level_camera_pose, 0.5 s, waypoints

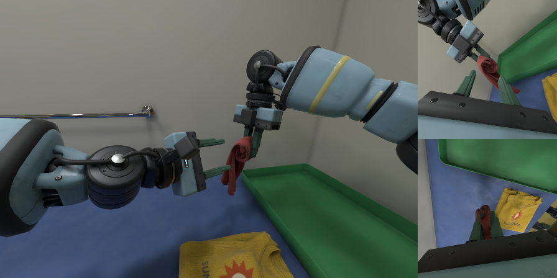R 110 160 377, -12 99 -5, 62 3 -78, 13. L 28 143 317, 78 11 62, 20 89 -41, 50. Base. Head -8 18. Camera 374, 0 31 95, 100 0 0
R528540344488599495562503422013 L507536329578511562520589459050 B500500500 E500500

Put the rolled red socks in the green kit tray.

R527539344487599492564503424009 L508534329575515564540568438055
